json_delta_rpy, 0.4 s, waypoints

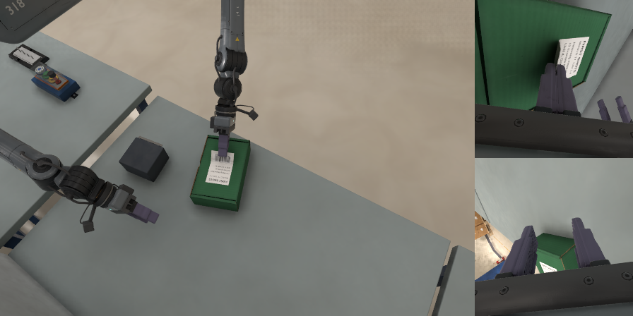R 375 -215 134, 67 20 -72, -69 -20 -69, 46. L 410 86 100, 30 -64 -70, 29 -64 71, 0. Base. Camera 777 -242 932, -33 35 -87, 81 58 -7

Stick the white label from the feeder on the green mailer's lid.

{"right": {"position": {"x": -0.2, "y": 0.2, "z": -0.1}}, "left": {"position": {"x": 2.3, "y": -3.5, "z": 2.4}, "rotation": {"roll": 3.6, "pitch": 1.8, "yaw": 0.0}, "grip": 0.43}, "base": {"forward": -0.2, "left": 0.1, "turn_left": 0.0}}
